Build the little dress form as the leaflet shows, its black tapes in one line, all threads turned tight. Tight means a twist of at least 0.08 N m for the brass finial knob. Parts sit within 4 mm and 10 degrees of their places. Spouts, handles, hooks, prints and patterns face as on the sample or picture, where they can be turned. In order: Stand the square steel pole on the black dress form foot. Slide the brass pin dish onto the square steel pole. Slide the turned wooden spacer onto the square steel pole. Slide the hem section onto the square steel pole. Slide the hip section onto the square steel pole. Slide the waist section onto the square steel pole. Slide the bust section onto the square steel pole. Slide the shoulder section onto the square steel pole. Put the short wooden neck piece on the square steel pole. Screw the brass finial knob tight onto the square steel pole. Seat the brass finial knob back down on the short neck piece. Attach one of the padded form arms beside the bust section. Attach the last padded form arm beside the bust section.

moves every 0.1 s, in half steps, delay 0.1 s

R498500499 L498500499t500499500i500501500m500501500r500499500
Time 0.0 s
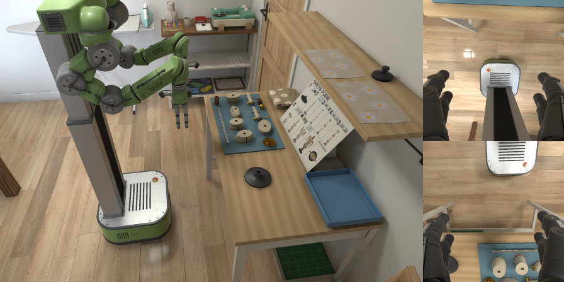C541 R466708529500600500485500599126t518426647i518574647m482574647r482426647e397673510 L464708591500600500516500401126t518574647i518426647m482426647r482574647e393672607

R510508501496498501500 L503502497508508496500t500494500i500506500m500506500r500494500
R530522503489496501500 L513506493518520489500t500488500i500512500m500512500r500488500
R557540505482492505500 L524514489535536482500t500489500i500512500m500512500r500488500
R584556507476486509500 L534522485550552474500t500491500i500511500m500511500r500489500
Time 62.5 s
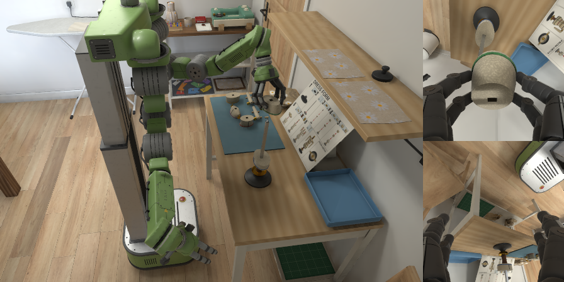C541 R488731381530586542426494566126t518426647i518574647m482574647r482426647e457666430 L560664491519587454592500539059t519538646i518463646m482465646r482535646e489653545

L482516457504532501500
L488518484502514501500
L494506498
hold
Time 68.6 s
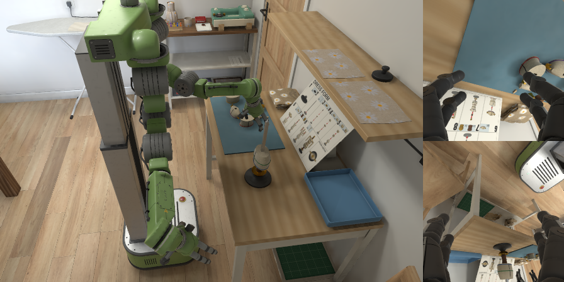C541 R488731381530586542426494566126t518426647i518574647m482574647r482426647e457666430 L557725542521593531436489576086t519551647i518449646m482449647r482551647e473678552

L496528560512422489500e530492497
L496528560512422487500
L495530561512422487500
L493528561512424487500
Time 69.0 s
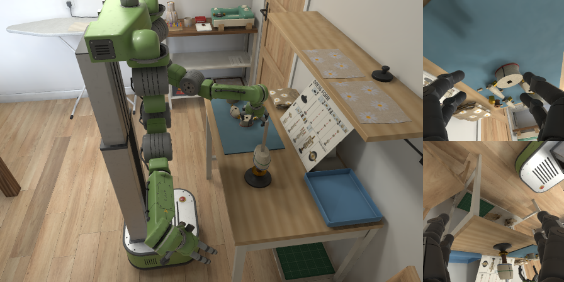C541 R488731381530586542426494566126t518426647i518574647m482574647r482426647e457667430 L556731555505588547405490529086t519551647i518449646m482449647r482551647e479677551

L494526559512428487500
L493522548510442488500
L493516536507456490500
L494508519504476495500
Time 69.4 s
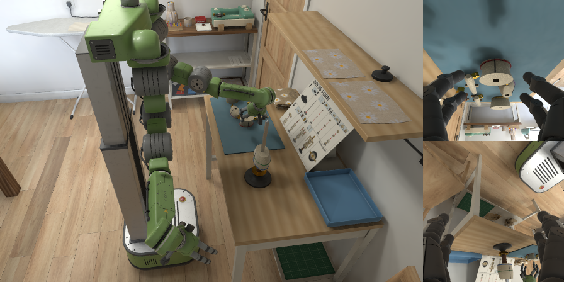C541 R488731381530586542426494566126t518426647i518574647m482574647r482426647e457667430 L555737566488584553402498481086t519551647i518449646m482449647r482551647e488673553

hold
hold
hold
L493518515
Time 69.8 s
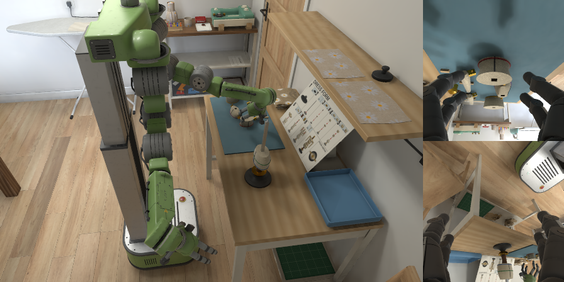C541 R488731381530586542426494566126t518426647i518574647m482574647r482426647e457666430 L555737567486584553403500475086t519551647i518449646m482449647r482551647e490672553

L487538527499500497500
L484554537
L486556538
L490548532
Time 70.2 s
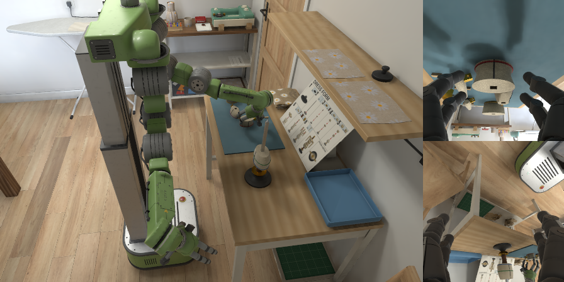C541 R488731381530586542425494566126t518426647i518574647m482574647r482426647e457666430 L553746573486584552403500474086t519551647i518449646m482449647r482551647e488676556

L493532523
L496516511
hold
hold
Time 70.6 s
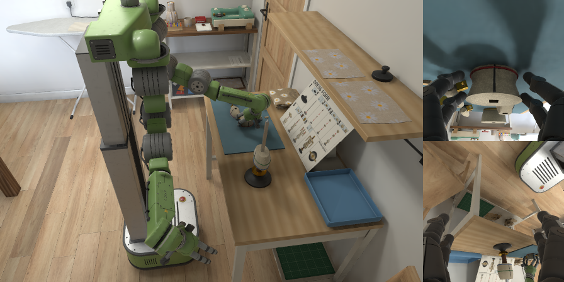C541 R488731381530586542426494566126t518426647i518574647m482574647r482426647e457667430 L552752577487584552403500475086t519551647i518449646m482449647r482551647e487679558

Lt500496500i500503500m500503500r500497500
Lt500491500i500509500m500508500r500491500
Lt500488500i500513500m500512500r500488500
Li500512500m500512500r500488500
Lt500494500i500512500m500512500r500488500
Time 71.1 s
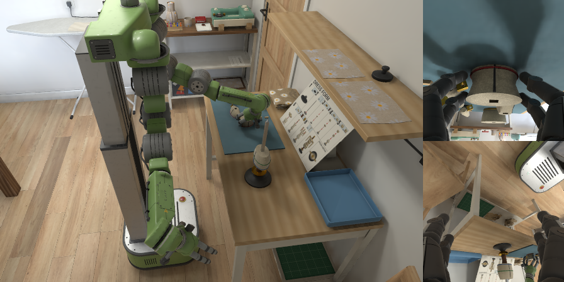C541 R488731381530586542426494566126t518426647i518574647m482574647r482426647e457666430 L552752577487584552403500475071t519544647i518456646m482455647r482544647e487679558

Lt500507500i500502500m500502500r500498500
Lt500503500i500506499m500506499r500493499
Lt500497500i500511499m500510499r500488499
L497498501i500513498m500513498r500486498
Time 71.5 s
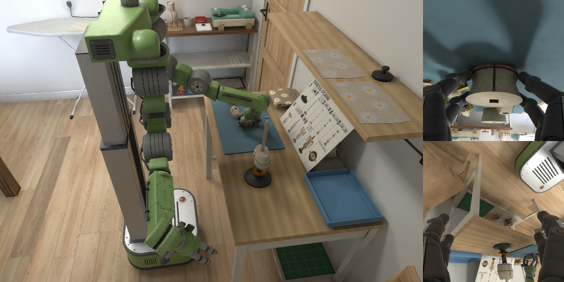C541 R488731381530586542426494566126t518426647i518574647m482574647r482426647e457667430 L552752577487584552403501475068t519545647i518461646m482460647r482541647e487679558

L497488501t500493500m500511499
L497476501m500509499r500489499
L497460501m500506499r500491499
L497446501
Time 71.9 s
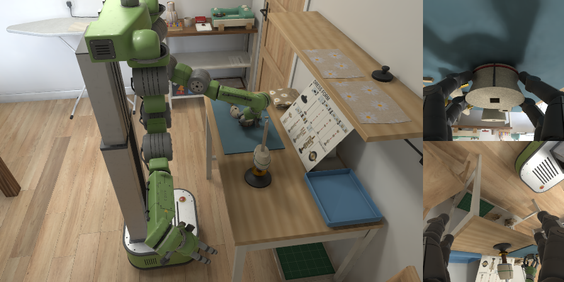C541 R488731381530586542426494566126t518426647i518574647m482574647r482426647e457667430 L552749577487584552403500475066t519544647i518462646m482464646r482537646e486678558

L497440501i500512499
L497444501
L497464501
hold
